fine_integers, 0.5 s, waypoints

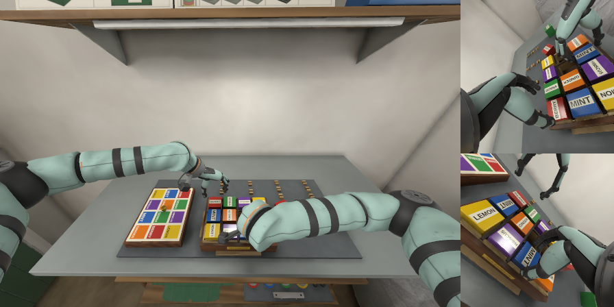R 425 -30 78, -1 -3 -100, 100 4 -2, 48, tips 14 8 104, 20 69 105, 6 69 106. L 528 83 122, 0 0 -100, -44 90 0, 59, tips 12 -3 105, 20 -75 105, 6 -75 106. Base. Camera 159 6 538, 83 5 -56, 6 -100 -1
42548,-2981,7817,21716,22577,-459,4837,1379,761,10439,2031,6861,10521,551,6853,10555,52772,8289,12156,7122,-30597,5,5867,1233,-345,10470,2043,-7467,10535,567,-7476,10556,0,0,0

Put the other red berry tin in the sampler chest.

46717,-20690,9282,21600,22778,-236,5821,1329,318,10439,2034,7426,10524,551,7497,10561,52862,-10000,11845,7119,-30609,-1,5921,1241,-356,10473,2042,-7488,10534,565,-7497,10558,-12,0,0
